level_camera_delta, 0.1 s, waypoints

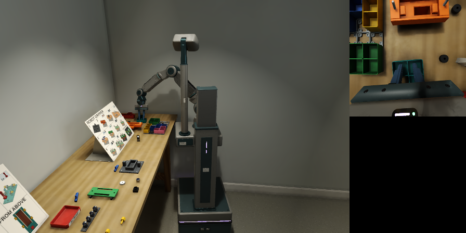R -310 733 1907, -3 94 -33, -100 -1 6, 26. Base. Camera 771, -1 35 93, 100 2 0

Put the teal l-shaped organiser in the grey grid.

R500511500500500499500 B499500500
